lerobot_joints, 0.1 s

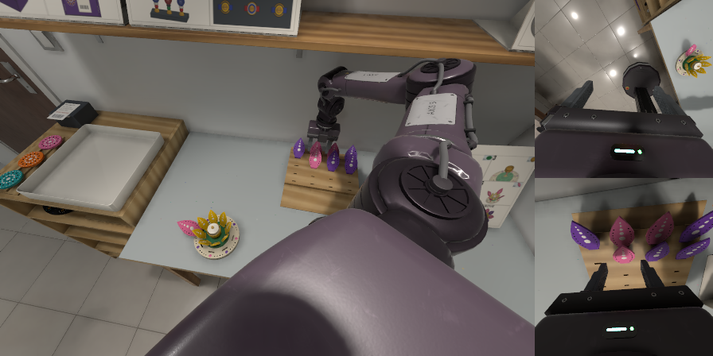R joints 91 82 -117 69 -65 9 135, 379 -621 108, 0 0 -100, -83 -55 0, 59. L joints -19 137 34 112 -76 43 140, 428 278 422, 0 0 -100, 0 -100 0, 110. Torso joints 814. Base. Head -45 54. Camera 107 -54 716, 42 -42 -81, -71 -71 0
{"right_j1.pos": 90.7, "right_j2.pos": 81.8, "right_j3.pos": -116.7, "right_j4.pos": 68.7, "right_j5.pos": -65.4, "right_j6.pos": 9.3, "right_j7.pos": 135.2, "right_grip.pos": 54, "left_j1.pos": -19.1, "left_j2.pos": 137.3, "left_j3.pos": 34.3, "left_j4.pos": 112.2, "left_j5.pos": -75.8, "left_j6.pos": 42.6, "left_j7.pos": 140.3, "left_grip.pos": 100, "t1.pos": 813.6, "forward.pos": 0.0, "left.pos": 0.0, "turn_left.pos": 0.0, "pan.pos": -45.0, "tilt.pos": 53.5}

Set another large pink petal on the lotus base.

{"right_j1.pos": 89.6, "right_j2.pos": 81.1, "right_j3.pos": -116.9, "right_j4.pos": 68.1, "right_j5.pos": -64.2, "right_j6.pos": 9.8, "right_j7.pos": 135.5, "right_grip.pos": 54, "left_j1.pos": -19.2, "left_j2.pos": 137.4, "left_j3.pos": 34.4, "left_j4.pos": 112.2, "left_j5.pos": -75.8, "left_j6.pos": 42.6, "left_j7.pos": 140.3, "left_grip.pos": 100, "t1.pos": 813.5, "forward.pos": -0.1, "left.pos": -0.1, "turn_left.pos": 0.0, "pan.pos": -45.0, "tilt.pos": 53.5}
